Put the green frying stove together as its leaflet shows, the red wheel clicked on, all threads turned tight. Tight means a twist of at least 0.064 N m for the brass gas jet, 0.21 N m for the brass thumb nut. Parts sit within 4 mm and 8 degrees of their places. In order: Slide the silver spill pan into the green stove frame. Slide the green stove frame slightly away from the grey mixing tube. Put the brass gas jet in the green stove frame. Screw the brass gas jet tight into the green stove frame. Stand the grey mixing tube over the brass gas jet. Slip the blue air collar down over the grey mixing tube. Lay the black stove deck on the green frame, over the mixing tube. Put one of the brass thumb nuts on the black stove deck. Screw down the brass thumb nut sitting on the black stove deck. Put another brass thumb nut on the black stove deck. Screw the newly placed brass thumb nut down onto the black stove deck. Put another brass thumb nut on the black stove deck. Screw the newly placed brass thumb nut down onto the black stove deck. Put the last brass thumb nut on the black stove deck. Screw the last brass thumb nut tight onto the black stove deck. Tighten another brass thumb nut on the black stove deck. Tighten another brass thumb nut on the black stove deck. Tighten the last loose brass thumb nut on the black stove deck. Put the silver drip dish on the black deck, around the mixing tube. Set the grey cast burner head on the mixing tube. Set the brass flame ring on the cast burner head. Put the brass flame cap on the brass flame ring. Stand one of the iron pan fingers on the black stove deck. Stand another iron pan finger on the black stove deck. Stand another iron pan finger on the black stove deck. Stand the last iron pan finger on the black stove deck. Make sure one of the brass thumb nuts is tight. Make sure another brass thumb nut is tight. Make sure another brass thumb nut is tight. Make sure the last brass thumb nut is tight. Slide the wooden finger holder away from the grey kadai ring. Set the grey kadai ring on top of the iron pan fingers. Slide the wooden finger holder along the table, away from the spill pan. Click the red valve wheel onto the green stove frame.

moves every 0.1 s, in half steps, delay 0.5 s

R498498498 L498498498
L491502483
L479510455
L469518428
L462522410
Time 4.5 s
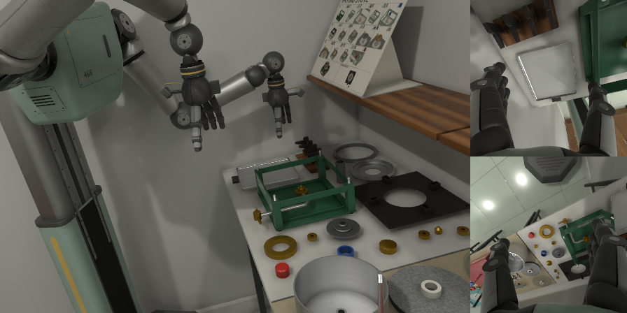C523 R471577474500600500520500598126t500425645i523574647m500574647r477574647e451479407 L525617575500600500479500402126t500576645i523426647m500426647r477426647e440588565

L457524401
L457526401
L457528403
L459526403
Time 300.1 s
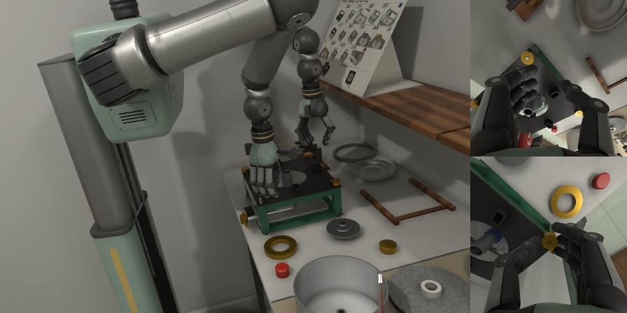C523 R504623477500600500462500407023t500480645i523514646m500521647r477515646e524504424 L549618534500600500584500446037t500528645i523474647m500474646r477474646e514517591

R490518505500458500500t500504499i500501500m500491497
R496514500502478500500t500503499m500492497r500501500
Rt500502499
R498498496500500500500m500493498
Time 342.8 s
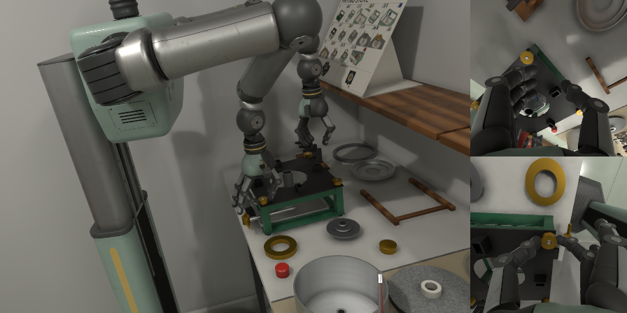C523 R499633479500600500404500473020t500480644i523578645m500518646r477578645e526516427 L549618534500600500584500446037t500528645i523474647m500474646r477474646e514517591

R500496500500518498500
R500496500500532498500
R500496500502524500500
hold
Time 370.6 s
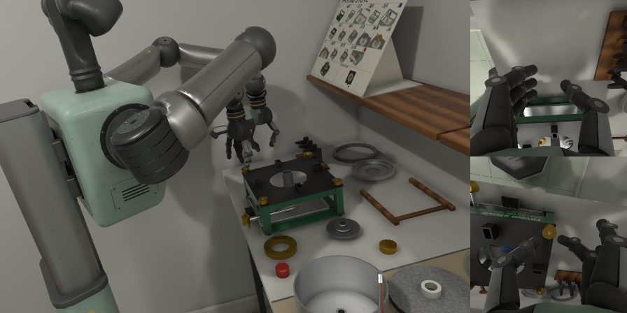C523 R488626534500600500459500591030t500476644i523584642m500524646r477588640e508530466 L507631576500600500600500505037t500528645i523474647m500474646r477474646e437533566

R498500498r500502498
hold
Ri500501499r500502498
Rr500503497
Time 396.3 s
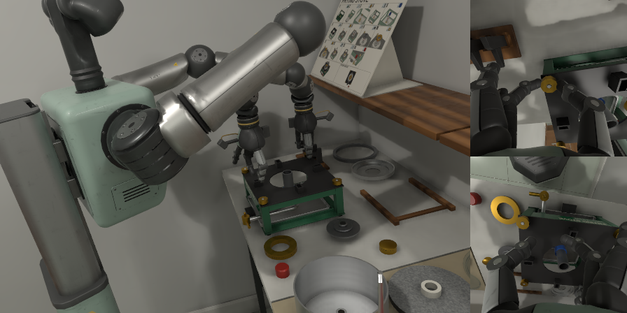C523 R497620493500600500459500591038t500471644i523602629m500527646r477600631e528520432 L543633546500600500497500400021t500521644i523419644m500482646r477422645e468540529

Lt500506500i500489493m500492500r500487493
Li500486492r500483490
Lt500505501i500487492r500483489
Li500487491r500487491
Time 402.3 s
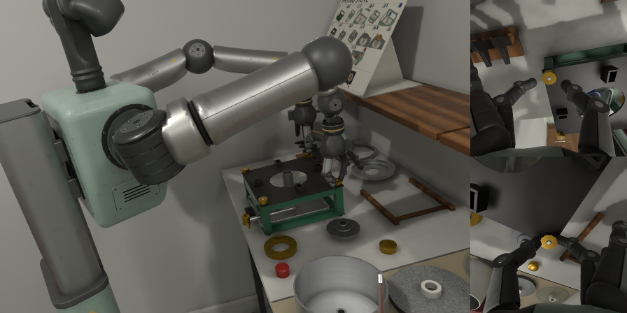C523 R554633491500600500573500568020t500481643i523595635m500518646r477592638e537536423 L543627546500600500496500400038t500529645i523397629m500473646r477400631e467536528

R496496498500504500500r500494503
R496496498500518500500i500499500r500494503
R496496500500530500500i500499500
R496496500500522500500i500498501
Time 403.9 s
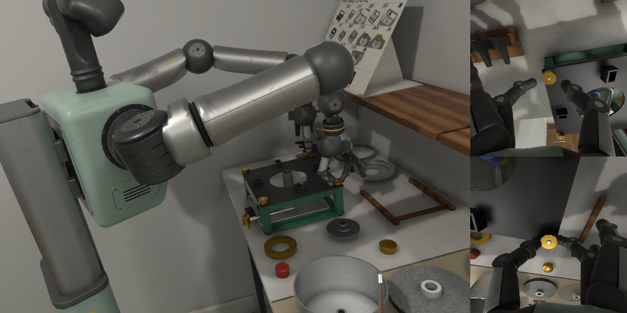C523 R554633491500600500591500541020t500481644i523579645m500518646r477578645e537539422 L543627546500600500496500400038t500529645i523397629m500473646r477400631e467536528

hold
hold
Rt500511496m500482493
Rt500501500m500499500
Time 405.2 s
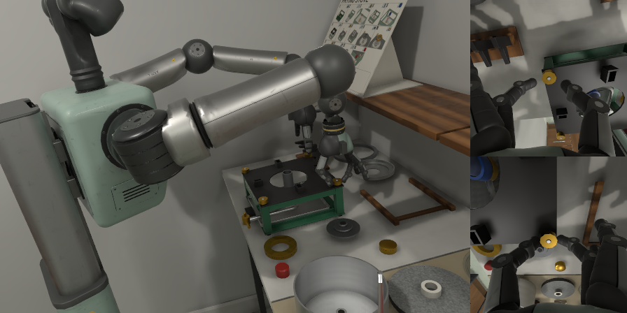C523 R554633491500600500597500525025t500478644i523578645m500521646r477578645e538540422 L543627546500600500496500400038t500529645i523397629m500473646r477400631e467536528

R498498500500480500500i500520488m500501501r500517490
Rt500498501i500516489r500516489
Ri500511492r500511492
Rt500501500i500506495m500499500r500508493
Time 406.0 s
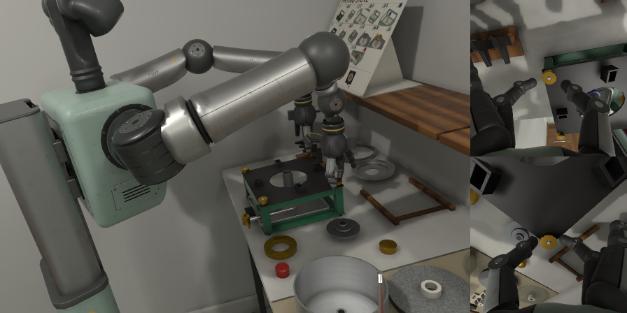C523 R554633491500600500552500586034t500473645i523597634m500525647r477594636e536534423 L543627546500600500496500400038t500529645i523397629m500473646r477400631e467536528

Rt500506498i500499501m500489496r500497502
Rt500514494i500497503m500476489r500494505
Rt500522489i500494505m500465481r500494505
Ri500492506m500466482r500494505
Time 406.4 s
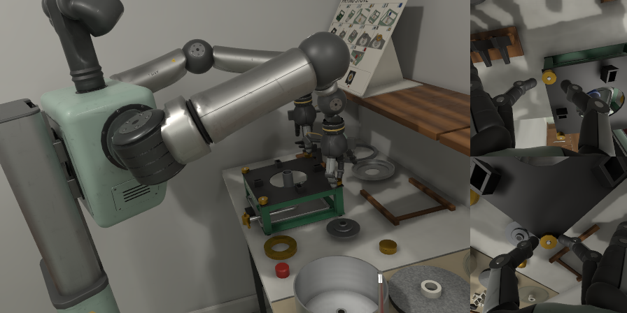C523 R554633491500600500552500585026t500477645i523602630m500521647r477603629e536534423 L543627546500600500496500400038t500529645i523397629m500473646r477400631e467536528

Rt500523490i500493505m500465482r500494505
R496496500500502498500i500494505r500493505
R498496500500510498500i500493504r500493505
R498496500500516500500i500493504r500493504
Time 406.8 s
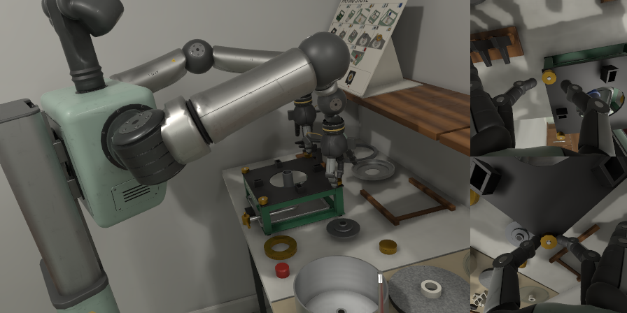C523 R554633491500600500552500585021t500480645i523600632m500519646r477599632e536534423 L543627546500600500496500400038t500529645i523397629m500473646r477400631e467536528

R498496498500512500500i500494504m500466482r500493504
Ri500493504r500493504
Rr500493504
Ri500498501r500494503
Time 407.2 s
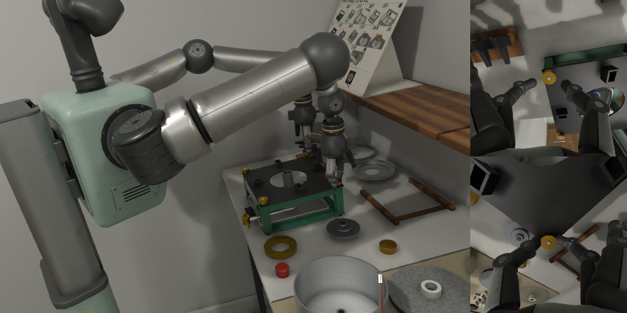C523 R554633491500600500554500584020t500480644i523592638m500518646r477592637e536534423 L543627546500600500496500400038t500529645i523397629m500473646r477400631e467536528

Ri500499500
Ri500499500r500497501
hold
R498494498i500497501r500498501
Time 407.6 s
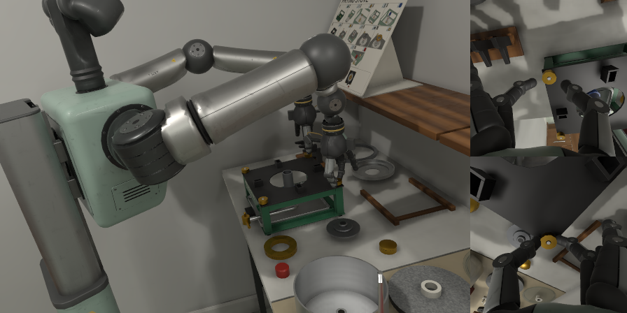C523 R554633491500600500559499581020t500480644i523584643m500518646r477584642e536535423 L543627546500600500496500400038t500529645i523397629m500473646r477400631e467536528

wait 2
R498496498498518500500
R498496498498534500500
R496496498500524500500
R496496498500508500500
hold
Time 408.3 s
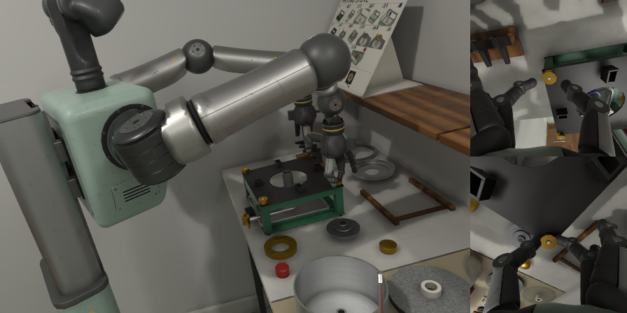C523 R554633491500600500559500581020t500480644i523579644m500518646r477578645e536535423 L543627546500600500496500400038t500529645i523397629m500473646r477400631e467536528

hold
R496496498500514500500
R496496498500524500500
R496496498500528500500
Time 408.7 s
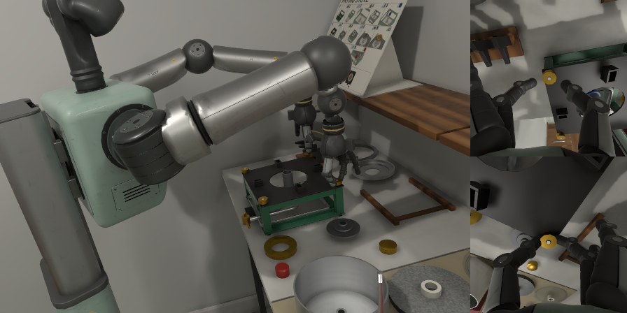C523 R554633491500600500571500571020t500480644i523578645m500518646r477577645e537536423 L543627546500600500496500400038t500529645i523397629m500473646r477400631e467536528

R496496498500528500500
R496496498500518500500
hold
hold
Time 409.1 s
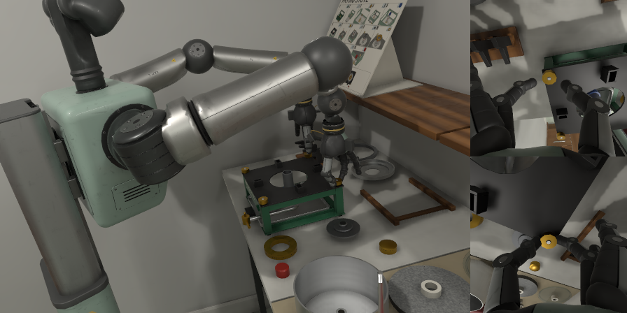C523 R554633491500600500575500566020t500480644i523578645m500518646r477577645e537536423 L543627546500600500496500400038t500529645i523397629m500473646r477400631e467536528

R496496498498516500500
R496496498498528500500
R496496498500522500500
hold
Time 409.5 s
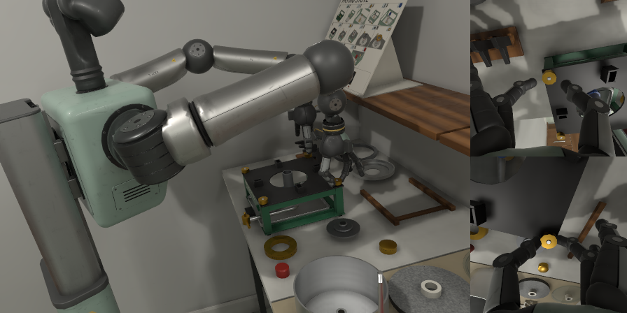C523 R554633491500600500584500555020t500480644i523578645m500518646r477577645e537538422 L543627546500600500496500400038t500529645i523397629m500473646r477400631e467536528

hold
R496498500t500517493m500473488
Rt500506498m500490497
Rt500499500m500500501
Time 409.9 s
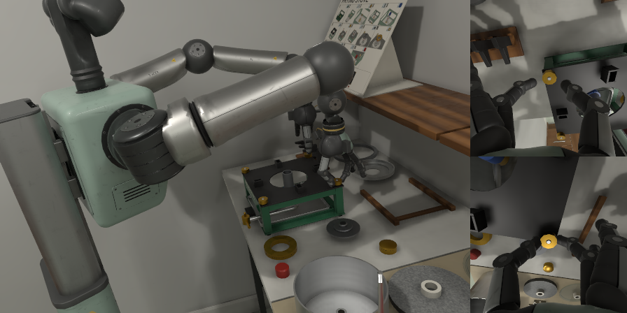C523 R554633491500600500590500544020t500480644i523578645m500518646r477577645e537539422 L543627546500600500496500400038t500529645i523397629m500473646r477400631e467536528

R498494500m500501500
R498474500t500499500e495484510
R498454500t500499500m500500499e491466509
R496462500t500497500m500502499e491470509
Rt500493500i500512494m500507500r500512493e495492510
Ri500517491r500516490
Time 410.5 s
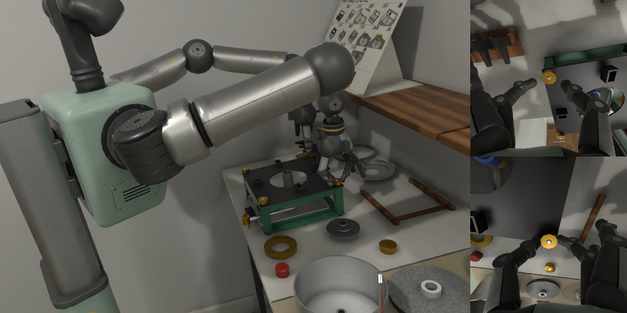C523 R554633491500600500590500543023t500479644i523578645m500520647r477577645e537539422 L543627546500600500496500400038t500529645i523397629m500473646r477400631e467536528

Ri500517490r500517490
Ri500512492r500512492
Ri500507494r500508494
Ri500506495r500508494
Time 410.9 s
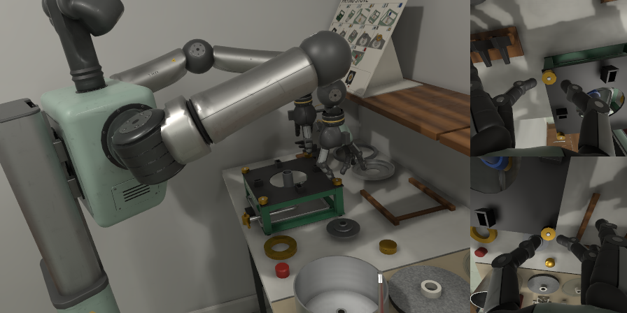C523 R554626491500600500590500543026t500477645i523579645m500521646r477577645e536533422 L543627546500600500496500400038t500529645i523397629m500473646r477400631e467536528

R496498500r500506496
Rr500504497
Ri500503497r500501499
hold
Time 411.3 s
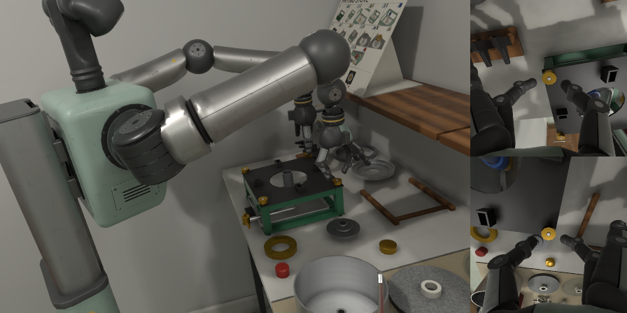C523 R554626491500600500590500543037t500472645i523597634m500527646r477595635e536533422 L543627546500600500496500400038t500529645i523397629m500473646r477400631e467536528

Rr500502498
R503496488500488500500i500503497r500503497 L478496497500492500500
R514494463500468500500i500503497 L449490493500478500500
R520498439500448500500i500503497 L419484491500462500500e449464584
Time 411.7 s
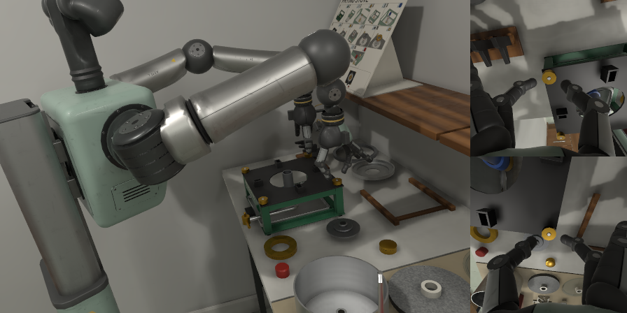C523 R554626491500600500590500543038t500471645i523601631m500527646r477602630e536533422 L543627546500600500496500400038t500529645i523397629m500473646r477400631e467536528

R521506422500432500500 L399482487500452500500e432468599
R520512416500426500500i500503498 L391482485500448500500e424472593
R520516414500424500500 L387482484500446500500
R519516425500432500500i500504496 L389486483498446500500
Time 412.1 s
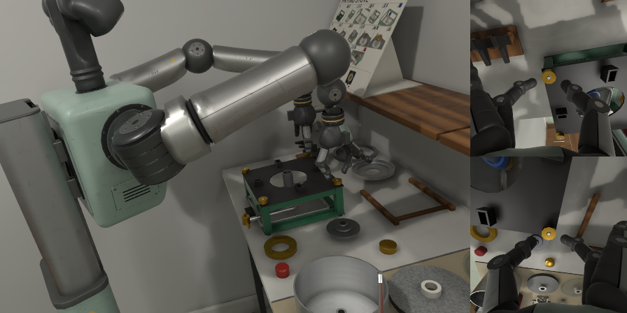C523 R555626489500600500587500549038t500471645i523599632m500527646r477600631e537532419 L541626545500600500500500400038t500529645i523397629m500473646r477400631e463532534

R516512439500446500500i500502498 L391486485498446500500
R509506459500464500500 L401490487498452502500
R501502484500484500500 L419492489498462502500
L447494494500474502500
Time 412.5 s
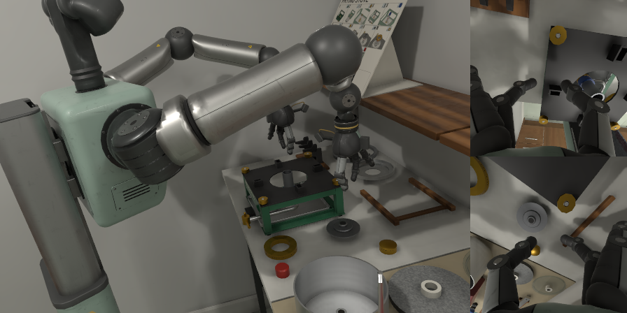C523 R560628472500600500552500586038t500471645i523600632m500527646r477600631e538530404 L519623542501600500536500407038t500529645i523397629m500473646r477400631e446525555

R498500500498500500500 L476496498
R500498498
L498500498498500502500
L498500498
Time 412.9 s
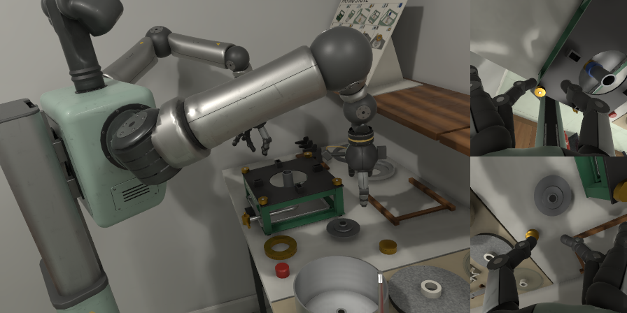C523 R564631461500600500519500598038t500471645i523602629m500527646r477600631e538530396 L497620539501600500568499427038t500529645i523397629m500473646r477400631e430524567

hold
B502501496
B507504485
B515508469
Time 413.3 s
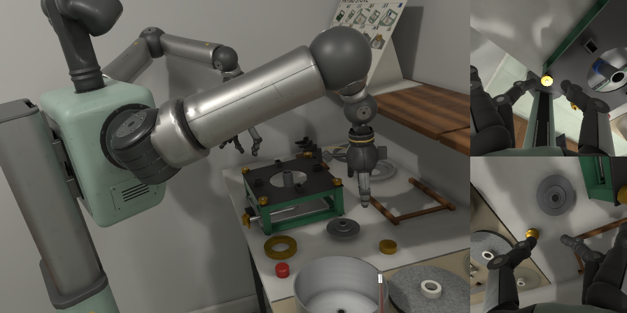C523 R564631461500600499518501598038t500471645i523602629m500527646r477600631e538530397 L493620538501600500574500433038t500529645i523397629m500473646r477400631e429524568

B523511453
B529513442
B532514435
B533515433
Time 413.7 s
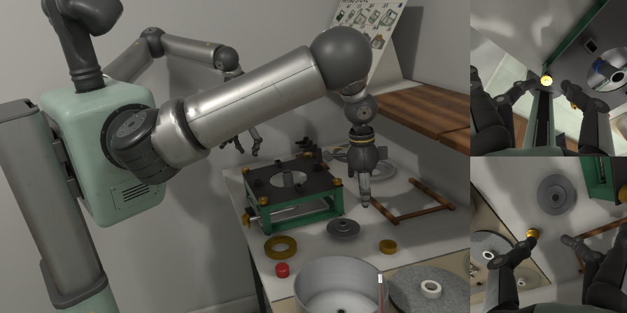C523 R564631460500600499519501598038t500471645i523602629m500527646r477600631e537530396 L494619538500600500574500432038t500529645i523397629m500473646r477400631e432524569

B532515434
B529514439
B524511449
B518508462
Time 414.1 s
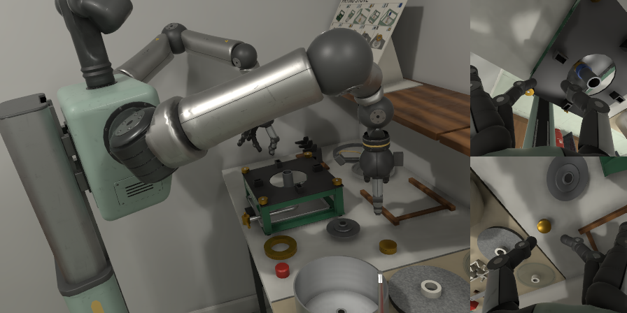C523 R572631446500600499534501594038t500471645i523602629m500527646r477600631e535530386 L514620534500600500563500422038t500529645i523397629m500473646r477400631e460525574

B510505477
hold
hold
hold
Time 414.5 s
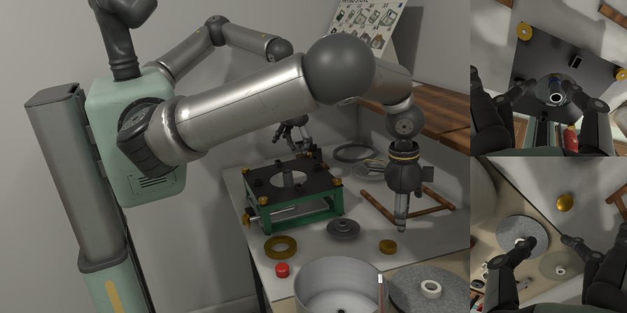C523 R578631426499600500551501586038t500471645i523602629m500527646r477600631e530530375 L538620524500600500546500411038t500529645i523397629m500473646r477400631e491524574

hold
hold
hold
hold
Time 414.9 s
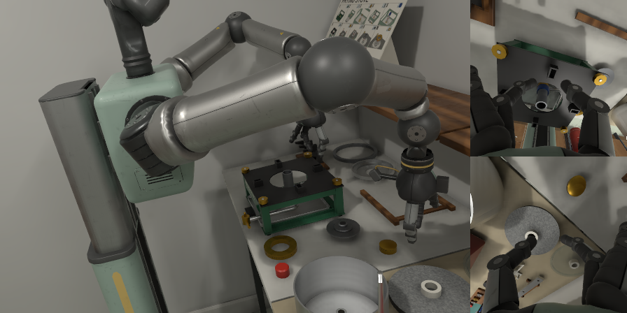C523 R579631420499600500556501583038t500471645i523602629m500527646r477600631e529530372 L545620520500600500541500409038t500529645i523397629m500473646r477400631e498524573

hold
L496498500m500499501r500498498
Lt500508502m500491502
Lt500531501m500469502r500497497
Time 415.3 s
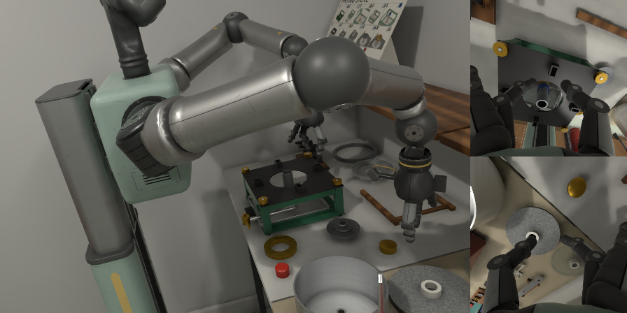C523 R579631420500600500556501583038t500471645i523602629m500527646r477600631e529530372 L544620520500600500541500409038t500529645i523397629m500473646r477400631e498524573

Lt500555493m500444493r500497497
Lt500562482m500437483r500496496
Lt500549480m500452481
Lt500530483m500473484
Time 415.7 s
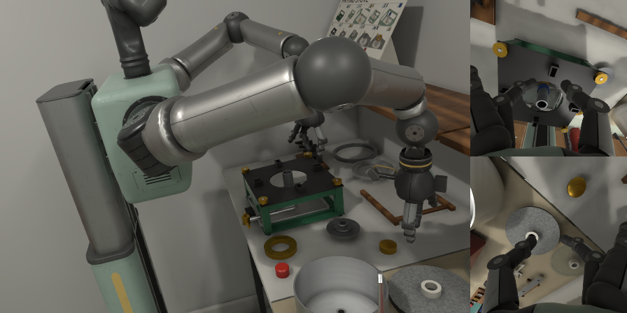C523 R579631420500600500556501583038t500471645i523602629m500527646r477600631e529530372 L544620520500600500541500409039t500529645i523397629m500472647r477400631e498524573

Lt500516488i500500499
hold
Lt500506495
L500500502t500502498i500501500m500501501r500499498
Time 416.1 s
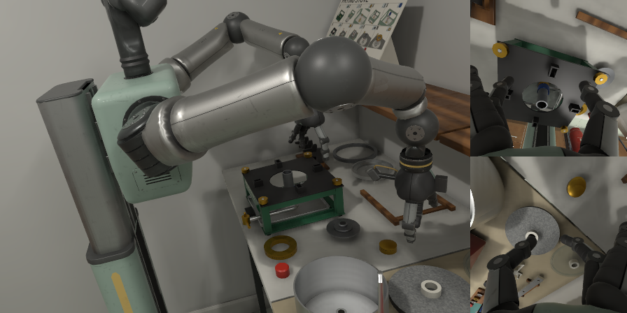C523 R579631420500600500556501583038t500471645i523602629m500527646r477600631e529530372 L544620520500600500541500409126t500579640i523397629m500416641r477400632e498524573

L519510509502506494500t500496503i500505503m500505503r500503500
L543524517503516486500t500492507i500508505m500509505r500507502
L566534528507522480500t500489509i500510506m500512507r500509504
L581540537508524475500t500490509i500511507m500512508r500507503
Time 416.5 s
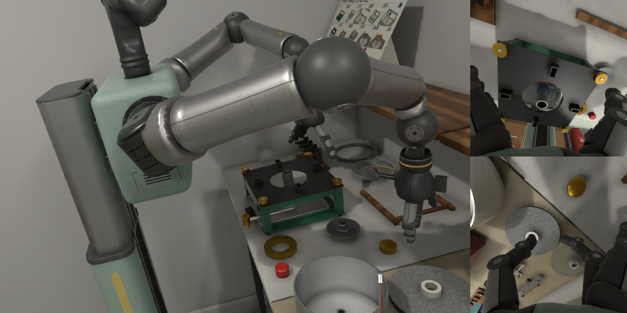C523 R579631420500600500556501583038t500471645i523602629m500527646r477600631e529530372 L544620520500600500541500409126t500599628i523398629m500398629r477400632e498524573

L589542544508526471500t500489508i500512508m500512508r500508505
L590540550510526467500t500489508i500511507m500512508r500509506
L586542554514524465500t500488508i500511508m500512508r500511508e503528510
L584542555514524463500t500489507i500511506m500511506r500511507e501538516
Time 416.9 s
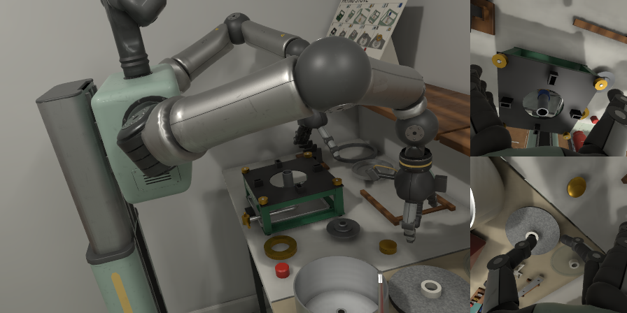C523 R579631420500600500556501583038t500471645i523602629m500527646r477600631e529530372 L551623522507600501534499406126t500597630i523404633m500405633r477406634e499527572

L584546553516524463500t500489505i500511505m500511504r500512506e501560522
L579550549518524465500t500489503i500512502m500511501r500512503
L561552538514520477500t500491502i500511501m500511501r500512502
L540550523510514493500i500510500m500511500r500510501
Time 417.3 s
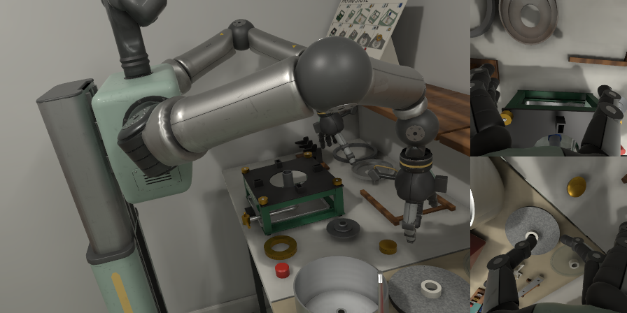C523 R579631420500600500556501583038t500471645i523602629m500527646r477600631e529530372 L569632531525597505517501401126t500587638i523416640m500417641r477414639e501531573

L519534509t500498500i500510500m500511500r500510500
Lt500497500i500510500m500511500r500510500
Lt500494500i500511500m500511500r500511500
Lt500491500i500512500m500511500r500511500
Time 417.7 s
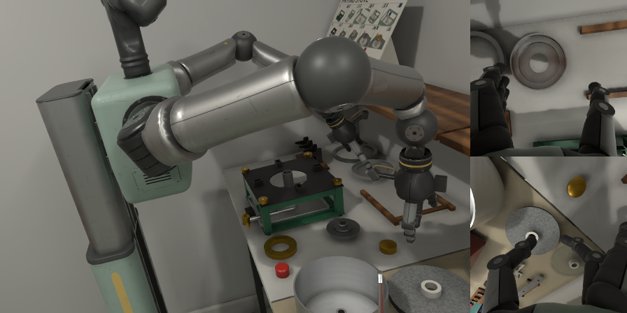C523 R579631420500600500556501583038t500471645i523602629m500527646r477600631e529530372 L590644544552585510498513401123t500573645i523431647m500432647r477429646e502544576

Lt500489500i500512500m500511500r500511500
Lt500489499i500512500m500511500r500511500
L500500500t500490499i500511500m500505500r500511500
Lt500490499i500505500m500505500r500510500
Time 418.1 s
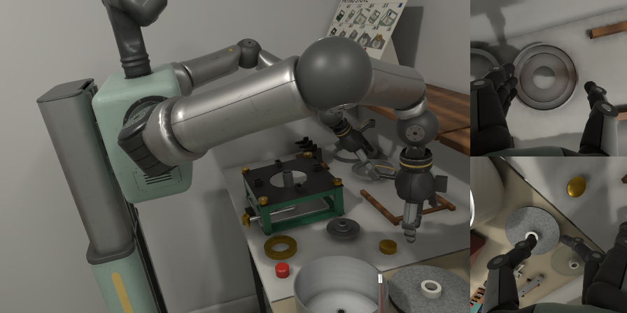C523 R579631420500600500556501583038t500471645i523602629m500527646r477600631e529530372 L594650546553584510494515401109t500570645i523441647m500443647r477440647e503547574

L500498498t500490500i500504500m500504500r500505500
Lt500489500r500504500
L498498500t500488500
Lt500496500i500503500m500503500r500504500
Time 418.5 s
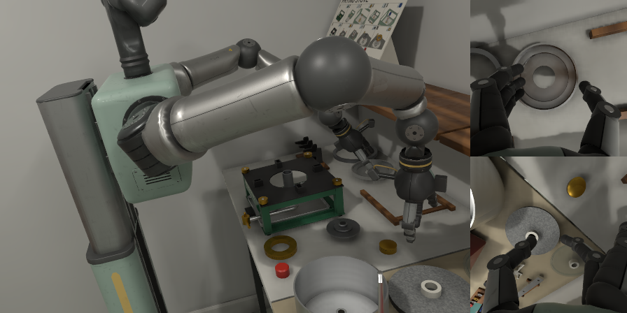C523 R579631420500600500556501583038t500471645i523602629m500527646r477600631e529530372 L594650546553584510494515401086t500559646i523455647m500456647r477453647e503547575

Lt500501500i500501500m500501500r500501500
Lt500500499
Lt500496500
Lt500491499i500504499m500504499r500503499
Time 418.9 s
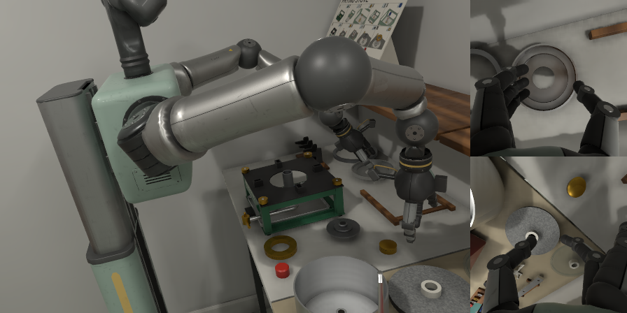C523 R579631420500600500556501583038t500471645i523602629m500527646r477600631e529530372 L594650546553584510494515401070t500549645i523461647m500461647r477461647e504547574

Lt500484498i500508499m500508499r500507499
Lt500498500i500499500m500499500r500499500
hold
hold
hold
